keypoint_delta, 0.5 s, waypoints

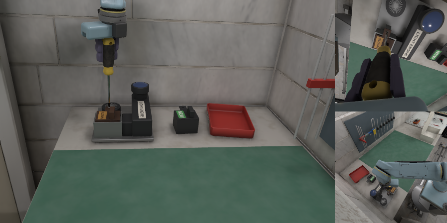R -137 214 740, -6 100 7, 77 0 64, 31. Base. Camera 433, 2 45 89, 100 -5 0

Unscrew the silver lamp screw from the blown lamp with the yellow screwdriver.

R486503516545500470445500487
